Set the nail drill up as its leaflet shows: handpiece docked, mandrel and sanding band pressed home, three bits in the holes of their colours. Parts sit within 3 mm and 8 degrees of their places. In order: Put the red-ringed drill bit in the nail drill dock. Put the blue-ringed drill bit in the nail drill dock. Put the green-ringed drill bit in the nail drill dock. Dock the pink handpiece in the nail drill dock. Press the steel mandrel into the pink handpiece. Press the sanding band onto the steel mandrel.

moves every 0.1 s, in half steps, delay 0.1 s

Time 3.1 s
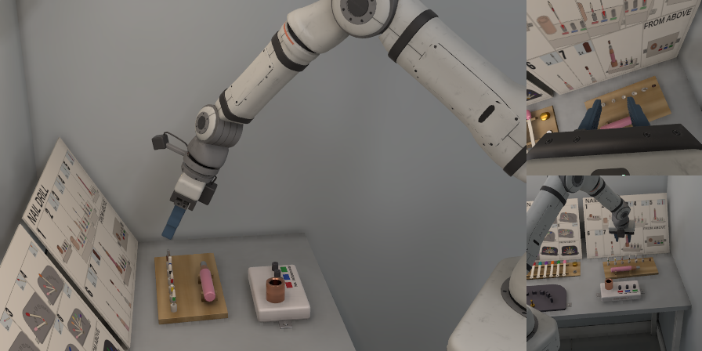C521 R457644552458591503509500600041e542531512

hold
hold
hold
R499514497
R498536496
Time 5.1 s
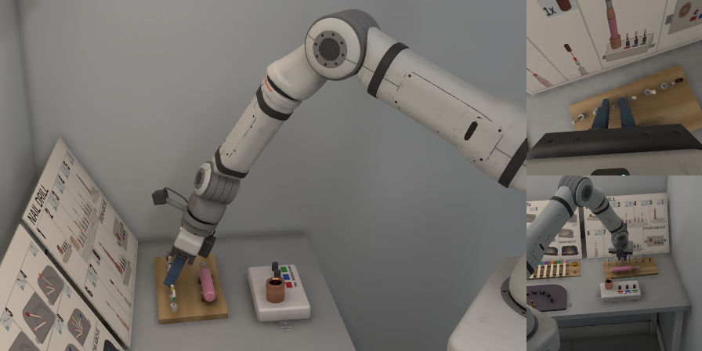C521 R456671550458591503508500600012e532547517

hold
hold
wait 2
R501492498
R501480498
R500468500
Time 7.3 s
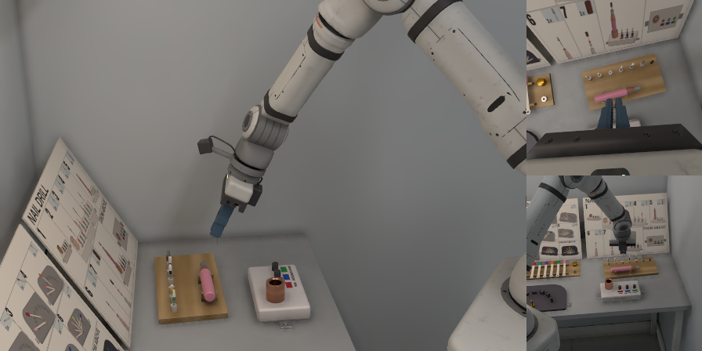C521 R482645552459591499497500600005e551523515

R612484500499486497500
R614496496499488497500
R608512495499490497500
R597526494499492497500
R577536495500494500500
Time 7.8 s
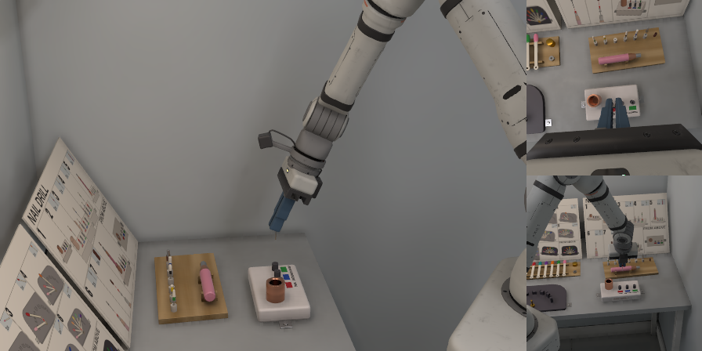C521 R510644552461592495486500599005e566513516

R554536496500496500500
R528524498
hold
hold
hold
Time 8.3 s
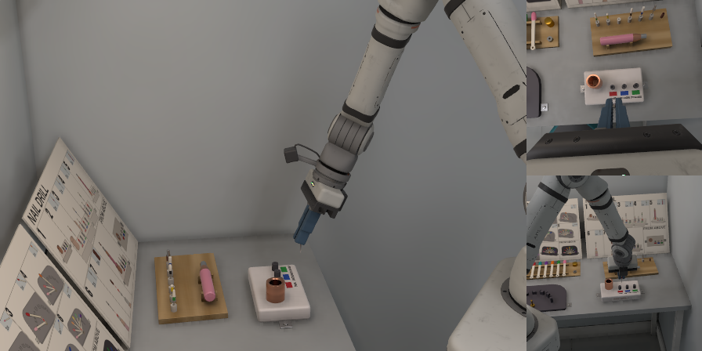C521 R519650551461592494484500599005e570514520

R483512496
R465524490
R456532486
R459532489
R473530493
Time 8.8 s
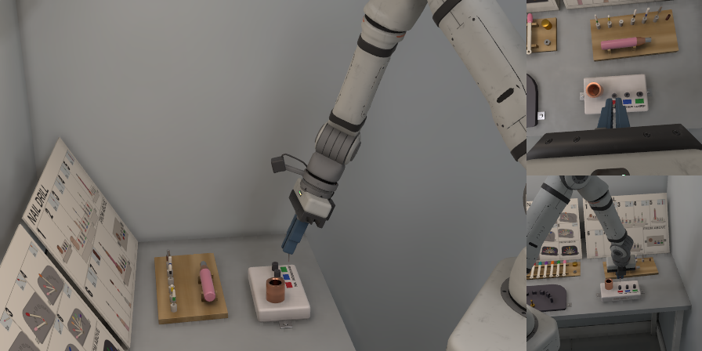C521 R512655549462592493483500599005e565517521

R485528497
R494524498
R500522500
hold
R502504501
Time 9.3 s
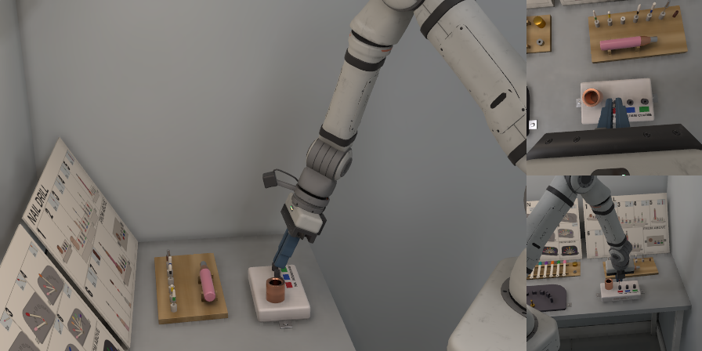C521 R510661549461592494484500599005e559523523

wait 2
R500502500
R499506502
R499510502
R500510500
R500510500
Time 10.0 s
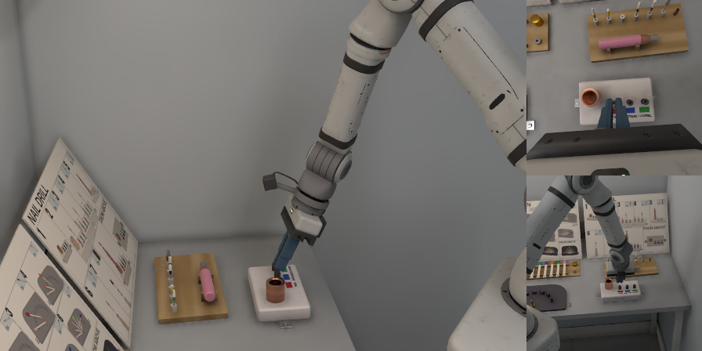C521 R509663549461592494484500599005e559524524

R500510500
R500510500
R501510498
R501510498
R500512500
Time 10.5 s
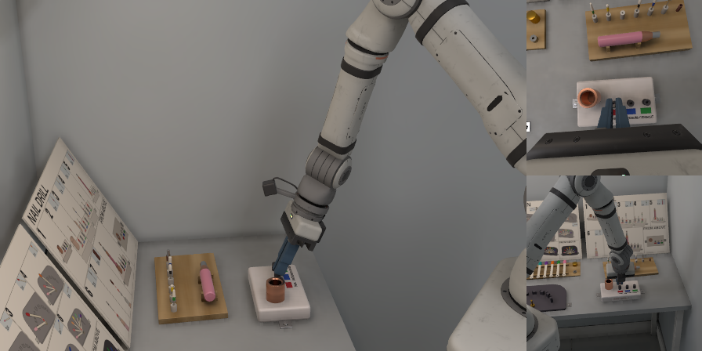C521 R509665549461592494484500599005e558526526

R502510501
hold
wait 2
R500500500500500500500
hold
hold
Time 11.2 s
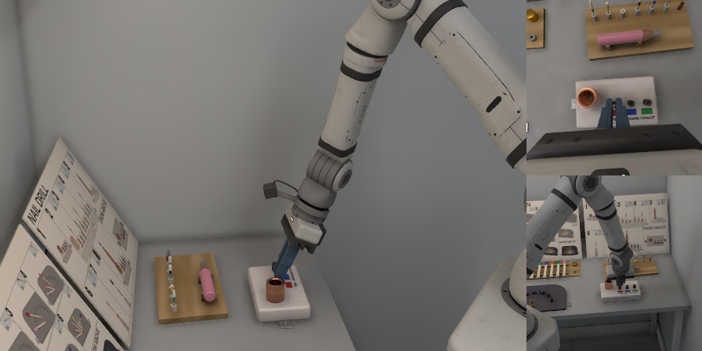C521 R509666549461592493484500599005e557527526

hold
R500500500500500500512
hold
hold
hold
R500490500
